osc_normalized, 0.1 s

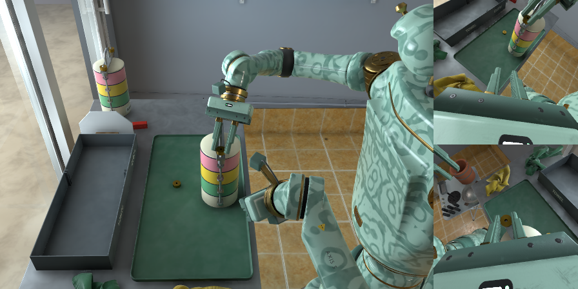R 516 -88 251, 24 65 -72, 94 -34 0, 23. L 457 102 261, 34 -62 -71, -88 -48 0, 22. Base. Camera 545 688 906, -2 -77 -64, -100 2 0

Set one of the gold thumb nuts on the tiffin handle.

[-0.004, 0.002, -0.015, 0.000, 0.000, 0.000, 1.00, 0.000, 0.000, 0.000, 0.000, 0.000, 0.000, 0.60, 0.000, 0.000, 0.000]
